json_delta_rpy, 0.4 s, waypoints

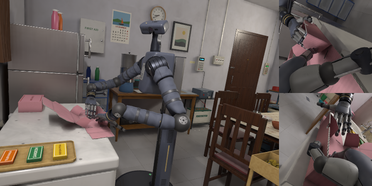R 442 -8 853, 3 21 -98, -22 95 20, 15, tips 74 75 74, 21 103 125, 0 108 125, -13 106 122, -32 102 104. L 372 253 855, 47 -2 -88, -20 97 -12, 96, tips 122 -1 32, 27 -142 98, 4 -150 106, -18 -144 97, -39 -120 89. Base. Camera 313 1218 1281, -15 -97 -19, -99 13 10

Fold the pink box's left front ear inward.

{"right": {"position": {"x": 0.1, "y": -2.3, "z": -5.8}, "rotation": {"roll": -1.6, "pitch": -0.1, "yaw": 0.0}, "grip": 0.00, "thumb": {"thumb_x": -0.5, "thumb_y": 0.8, "thumb_z": 0.5}, "index": {"index_x": 0.3, "index_y": -5.5, "index_z": 1.3}, "middle": {"middle_x": 0.6, "middle_y": -6.2, "middle_z": 1.3}, "ring": {"ring_x": 0.5, "ring_y": 0.3, "ring_z": -0.1}, "little": {"little_x": -0.3, "little_y": 1.3, "little_z": -0.9}}, "left": {"position": {"x": -5.0, "y": -5.6, "z": 4.1}, "rotation": {"roll": 0.2, "pitch": 0.5, "yaw": -7.6}, "thumb": {"thumb_x": -0.2, "thumb_y": 0.2, "thumb_z": -1.2}, "index": {"index_x": 0.2, "index_y": -1.1, "index_z": -1.2}, "middle": {"middle_x": 0.1, "middle_y": -3.1, "middle_z": -3.8}, "ring": {"ring_x": -0.7, "ring_y": -0.2, "ring_z": 0.8}, "little": {"little_x": -0.2, "little_y": -0.4, "little_z": -1.7}}}
